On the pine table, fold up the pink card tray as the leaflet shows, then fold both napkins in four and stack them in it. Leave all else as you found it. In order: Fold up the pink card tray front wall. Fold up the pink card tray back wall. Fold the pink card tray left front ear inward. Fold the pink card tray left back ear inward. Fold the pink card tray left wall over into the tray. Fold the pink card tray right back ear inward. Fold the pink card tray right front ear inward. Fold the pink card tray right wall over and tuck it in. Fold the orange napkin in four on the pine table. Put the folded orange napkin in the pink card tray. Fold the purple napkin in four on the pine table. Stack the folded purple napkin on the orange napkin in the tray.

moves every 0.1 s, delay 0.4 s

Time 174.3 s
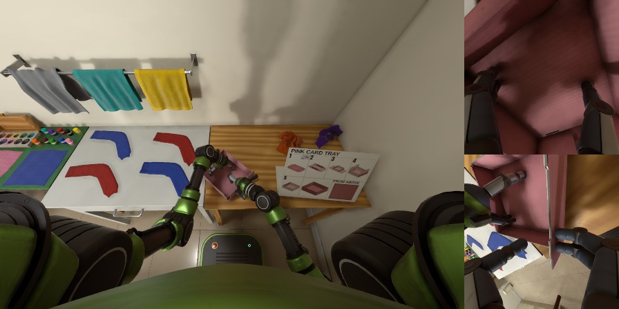C557 R502690326464587534563550441039t500471629i512527631m488527631e568652217 L484714358499600501598501518126t500575646i512426647m488426647e449654271 E500557

R533513481
R533515482500500501500m500500499
R538511479502500503500i500501500m500501500 Lt500496502i500504501
R542505475504500505500t500499500m500502500 Lt500496501
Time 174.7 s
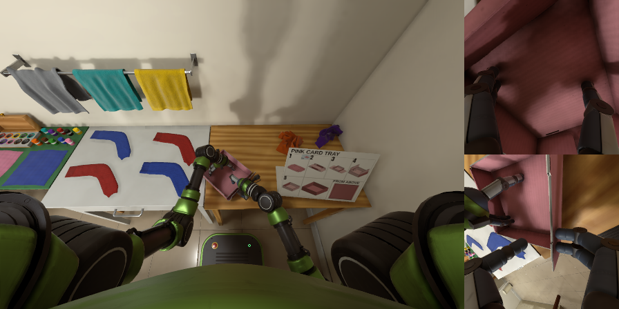C557 R507691322464587534563550441039t500471629i512527631m488527631e567649210 L484714358499600501598501518126t500575646i512426647m488426647e449654271 E500557

R538501477506500506500i500502500
R525499485505500505500
hold
Li500503501
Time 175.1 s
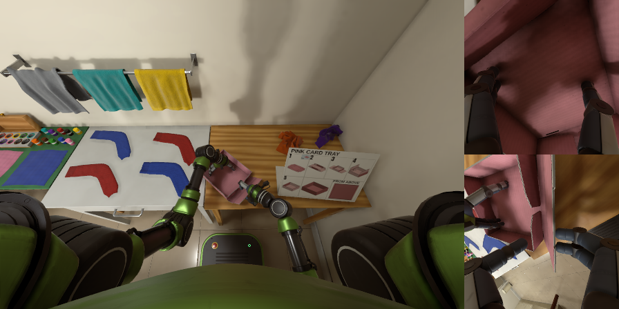C557 R519695316463586535562551441039t500471629i512527631m488527630e557644200 L484714358499600501598501518126t500575646i512426647m488426647e449654271 E500557

hold
hold
hold
Lt500495502
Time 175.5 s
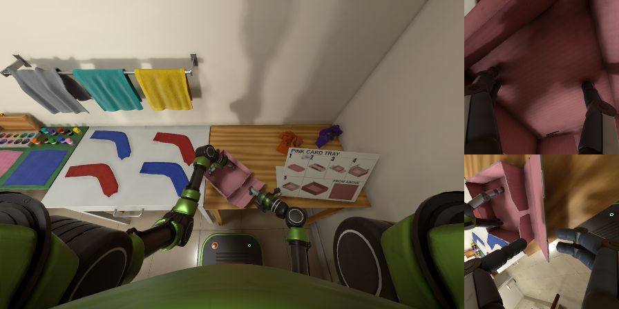C557 R527694311458582539560557444041t500470629i512529631m488528630e545642196 L484714358499600501598501518126t500575645i512426647m488426647e449654271 E500557

L497509498 B500498500
L495509498 B500496500
L492508498 B500493500
L489508498m500504502 B500491500
L487508498t500496502 B500489500
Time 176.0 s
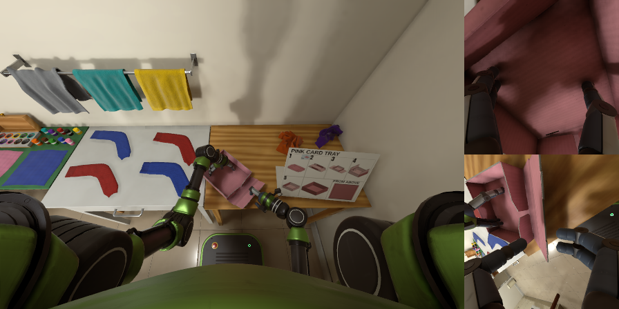C557 R527694311458582539560557444041t500470629i512529631m488528630e545642196 L484714358499600501598501518126t500575645i512426646m488426646e449654271 E500557

L485509498 B500488501
L483509498 B500486501
L481509498t500497502i500504502 B500485501
L480509498 B500484500
